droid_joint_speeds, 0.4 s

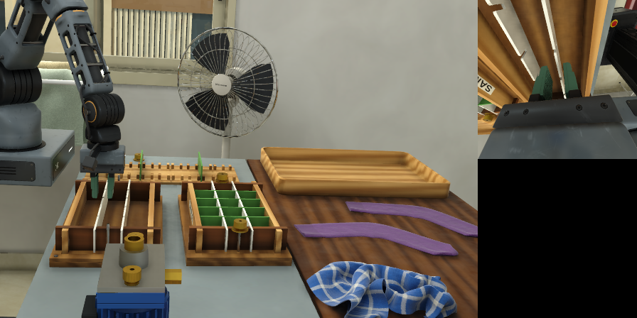R joints 45 27 121 0 32 42, 333 -270 96, 0 0 -100, -100 -6 0, 22. Torso joints 502. Base. Camera 534 -1605 563, 8 96 -27, 100 -6 7

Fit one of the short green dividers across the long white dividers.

[-0.43, -0.33, 0.26, 0.00, 0.07, 0.43, 0.76, 0.000, 0.000, 0.000, 0.000]
